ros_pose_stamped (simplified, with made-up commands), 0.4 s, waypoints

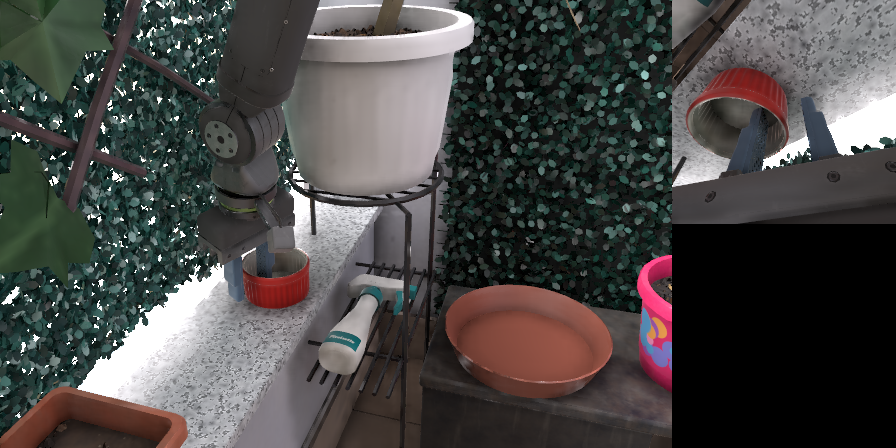R 264 561 367, 13 12 -98, -90 43 -7, 35. Camera -325 230 785, 84 30 -45, 33 -95 -3
pose: {position: {x: 0.2636, y: 0.5606, z: 0.3672}, orientation: {x: -0.534, y: 0.841, z: 0.016, w: 0.090}}
gripper: {position: 0.0355}

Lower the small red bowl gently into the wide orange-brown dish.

pose: {position: {x: 0.2637, y: 0.5604, z: 0.3672}, orientation: {x: -0.534, y: 0.840, z: 0.017, w: 0.091}}
gripper: {position: 0.0005}
